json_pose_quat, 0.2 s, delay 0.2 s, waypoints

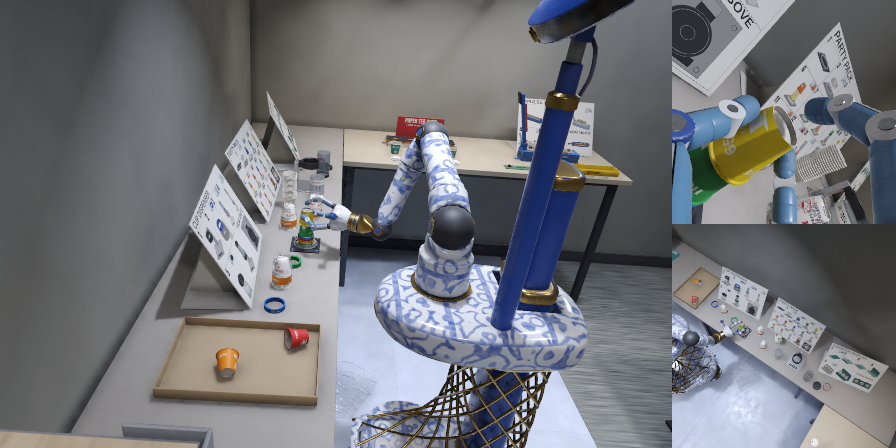R 439 -379 138, 94 -34 2, -31 -81 50, 39, tips 0 -28 146, 22 13 145, -26 15 147. Base. Camera 359 1110 877, -1 -89 -46, -100 -3 7
{"arm": {"position": [0.439, -0.379, 0.138], "rotation": [0.303, 0.699, 0.061, 0.645], "gripper": 0.039, "thumb": [0.000, -0.028, 0.146], "index": [0.022, 0.013, 0.145], "middle": [-0.026, 0.015, 0.147]}, "base": [0.000, 0.000, 0.000]}

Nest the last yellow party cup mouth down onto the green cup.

{"arm": {"position": [0.439, -0.379, 0.106], "rotation": [0.304, 0.700, 0.061, 0.643], "gripper": 0.036, "thumb": [0.000, -0.027, 0.146], "middle": [-0.024, 0.013, 0.146]}}
